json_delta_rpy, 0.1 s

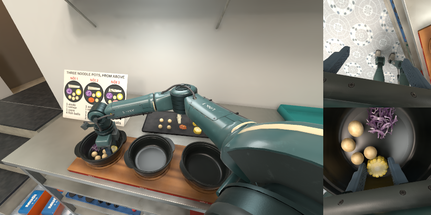R 522 -104 41, 1 0 -100, 83 -56 1, 45. L 508 259 242, 0 0 -100, 0 -100 0, 110. Base. Head -38 35. Camera 99 -54 525, 65 -51 -57, -62 -79 0

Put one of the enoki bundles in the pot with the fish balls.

{"right": {"position": {"x": -0.5, "y": -3.0, "z": 16.3}, "rotation": {"roll": 0.0, "pitch": 0.0, "yaw": -0.5}}}
